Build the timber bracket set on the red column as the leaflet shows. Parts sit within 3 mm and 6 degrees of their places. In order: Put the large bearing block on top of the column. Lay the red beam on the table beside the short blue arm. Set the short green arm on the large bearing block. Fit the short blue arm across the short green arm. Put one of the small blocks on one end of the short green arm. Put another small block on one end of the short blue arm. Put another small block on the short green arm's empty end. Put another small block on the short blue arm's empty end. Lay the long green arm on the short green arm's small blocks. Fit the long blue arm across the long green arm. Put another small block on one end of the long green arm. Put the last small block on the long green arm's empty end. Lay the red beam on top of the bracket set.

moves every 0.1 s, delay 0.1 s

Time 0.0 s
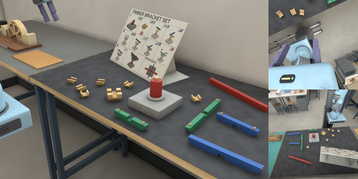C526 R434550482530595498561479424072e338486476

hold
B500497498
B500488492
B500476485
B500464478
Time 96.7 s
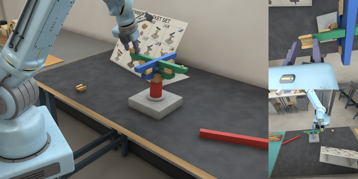C526 R502582496527592529574500432042e467497411

R501490498500500500506
R499483499
R494479501
R483486504
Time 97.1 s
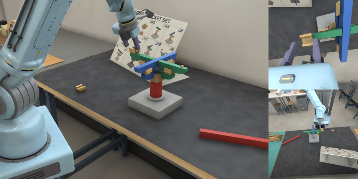C526 R501576496527592529574500432048e464496409

R470496507
R460508510e482490513
R456517511e482491518
R455523511500500501500e481491523
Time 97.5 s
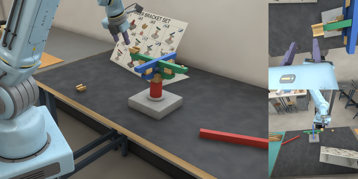C526 R488576499527592529574500432048e456491415

R457524510499499501500
R459527510
R461528510500499501500e494500528
R462530509500499501500e508506526
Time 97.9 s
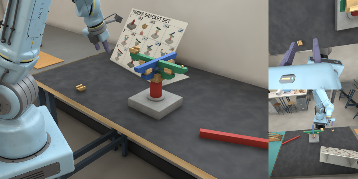C526 R469587503526592528574499433048e450489427

R465531508500499501500e513509529
R468533508499499501500e511510535
R469535507e510512539
R473538506500499501500e513518542
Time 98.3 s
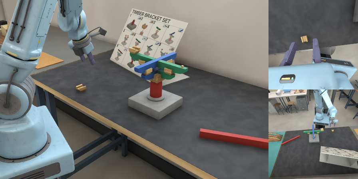C526 R454601507525593528575499434048e455494442

R477540505500499501500e518523544
R483537504e518525540
R491529503e515522530
R497517500500500500500e510514516
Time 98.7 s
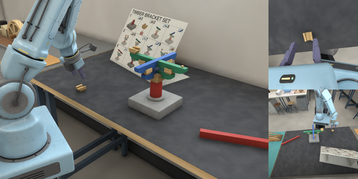C526 R446618509524593527576499435048e462504459

R499506500
R500501500
hold
hold
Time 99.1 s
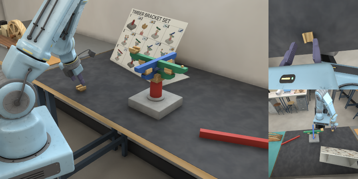C526 R445621509524593527576499435048e464506460

R503505502500501500500
R506510503500502501500
R505515503500502501500
R502517501
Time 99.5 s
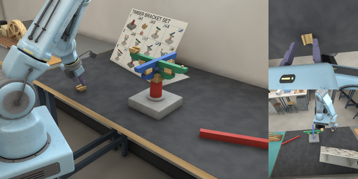C526 R447623510524593527575500433048e467509463

R499515501
R498510501500500500478
R499505501
R499502501
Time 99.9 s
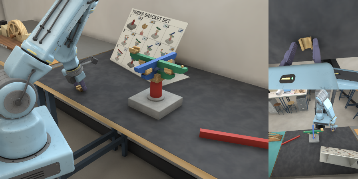C526 R446629510524593527574500433043e469513467

hold
hold
hold
R500500500500500500493
R500500500500500500504
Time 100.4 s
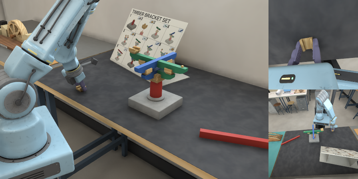C526 R446629510524593527574500433031e469513467

hold
hold
R500490499e497492492
R501479498500501500500e490482482
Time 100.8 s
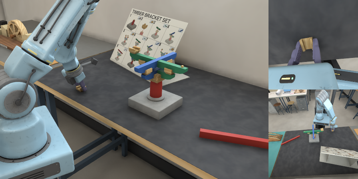C526 R446629510524593527574500433031e468512466

R507469491500506500500e481470471
R513463484500512500500e473463461
R519461476500516500500e470464455
R522465474500518500500e469469455
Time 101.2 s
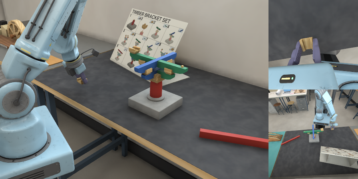C526 R450615505527593524566500425031e458498450

R526467472500519500500e468473457
R528469472500519500500e468478461
R531471473500518500500e469483466
R532472473499518500500e470487471
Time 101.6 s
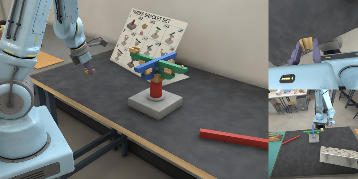C526 R462600493533593516542500409031e444488433

R534473473499519500500
R534475474500519500500
R536476474500518499500
R537476476499518499500
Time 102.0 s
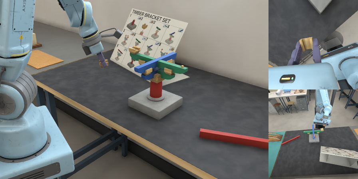C526 R477589482536593506515500401031e432484425

R539477477499519500500
R540478477500519500500
R540480479500518500500
R541481481500518500500
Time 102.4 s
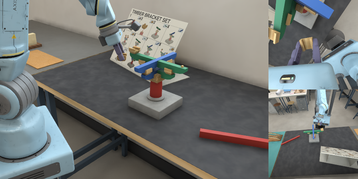C526 R493579472536593495487500401031e433484423

R543482482500518500500
R543484483500518499500e530507492
R544487485499518499500
R546489487500519500500
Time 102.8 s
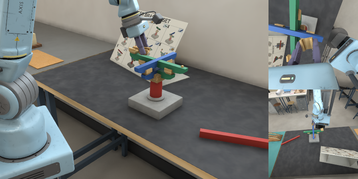C526 R512572464533593485460500408031e446487420

R546494491500518500500
R545500492500517500500
R538510495500514500500
R526518498500510499500
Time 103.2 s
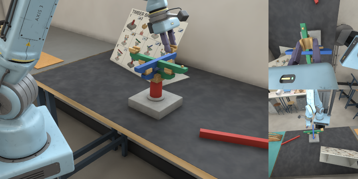C526 R532570460527593477437499423031e463495421

R513518500
R504515500
R500509500500500500500
hold
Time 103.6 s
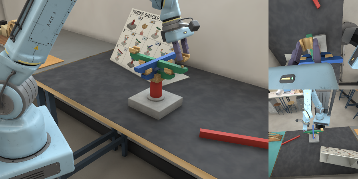C526 R537578459526593475432499427031e468497422

hold
hold
hold
R500503500
R501506499
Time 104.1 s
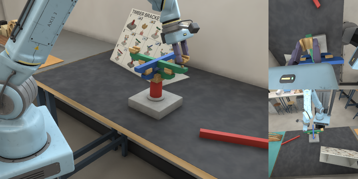C526 R537579459526593475432499427031e468498422

R501507499
R500506500
R500506500
R500505500
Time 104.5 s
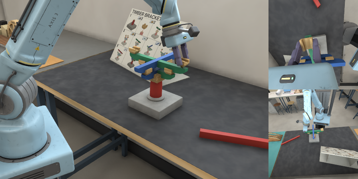C526 R537581459526593475432499427031e469498422

R500503500
R500501500
hold
hold
R500500500500500501511
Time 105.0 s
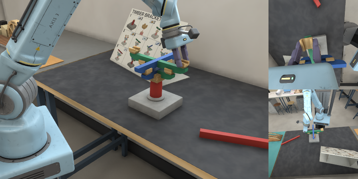C526 R537582459526593475432499427031e469498422

hold
hold
hold
R500497499
